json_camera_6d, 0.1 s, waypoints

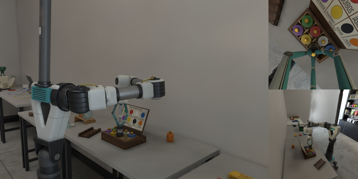R -96 234 1526, -5 99 12, 90 10 -43, 11, tips 0 -10 199, 10 7 199, -12 7 199. Base. Camera 610, 1 -99 -16
{"arm": {"position": [-0.096, 0.234, 1.526], "rotation": [0.441, -0.085, 0.894, 0.896, 0.100, -0.432], "gripper": 0.011, "thumb": [0.000, -0.010, 0.199], "index": [0.010, 0.007, 0.199], "middle": [-0.012, 0.007, 0.199]}, "base": [0.000, 0.000, 0.000]}

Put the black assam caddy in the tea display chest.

{"arm": {"position": [-0.096, 0.261, 1.531], "rotation": [0.433, -0.087, 0.897, 0.900, 0.104, -0.424], "gripper": 0.000, "thumb": [0.000, 0.005, 0.193], "index": [-0.010, -0.006, 0.190], "middle": [0.008, -0.006, 0.190]}, "base": [0.000, 0.000, 0.000]}
